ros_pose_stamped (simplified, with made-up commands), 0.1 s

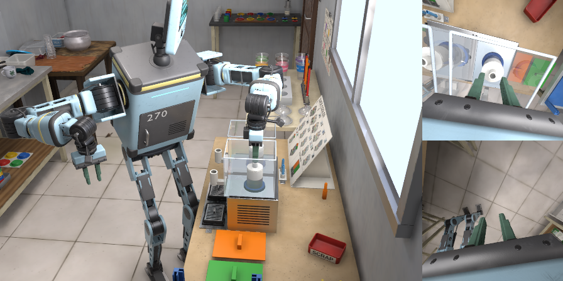R 300 -404 241, 0 0 -100, 0 -100 0, 29. L 577 125 299, 0 0 -100, 78 -63 0, 35. Base. Camera 1612 -660 1109, -75 44 -50, 52 86 -3
right_pose: {position: {x: 0.3004, y: -0.4039, z: 0.2411}, orientation: {x: 1.000, y: -0.002, z: -0.001, w: 0.000}}
right_gripper: {position: 0.0291}
left_pose: {position: {x: 0.5774, y: 0.1247, z: 0.2989}, orientation: {x: 0.901, y: 0.433, z: -0.002, w: 0.002}}
left_gripper: {position: 0.0348}
base: {forward: 0.0000, left: 0.0000, turn_left: 0.000}

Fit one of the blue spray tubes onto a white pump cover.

right_pose: {position: {x: 0.3001, y: -0.4041, z: 0.2412}, orientation: {x: 1.000, y: -0.002, z: -0.001, w: 0.000}}
left_pose: {position: {x: 0.5788, y: 0.1356, z: 0.3379}, orientation: {x: 0.901, y: 0.433, z: -0.002, w: 0.001}}
left_gripper: {position: 0.0298}
base: {forward: 0.0001, left: -0.0001, turn_left: 0.000}
